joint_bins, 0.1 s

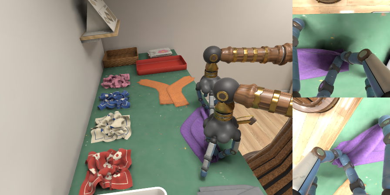R joints 59 -22 -49 108 -17 -93 0, 442 -177 32, 0 0 -100, 98 -21 0, 0, tips 0 -11 177, 116 0 177, 1 6 180, -116 0 177. L joints 69 23 -106 99 22 -92 -6, 511 134 32, 0 0 -100, -70 72 0, 0, tips 0 12 177, 115 0 177, 2 -5 180, -116 0 177. Torso joints 560. Base. Camera 769 649 644, -1 -85 -52, -99 7 -10

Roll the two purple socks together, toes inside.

128 128 128 128 128 128 128 1 128 128 128 128 128 128 128 128 128 128 128 128 128 128 127 128 128 128 128 0 128 128 128 128 128 128 128 128 128 128 128 128 128 128 128 128
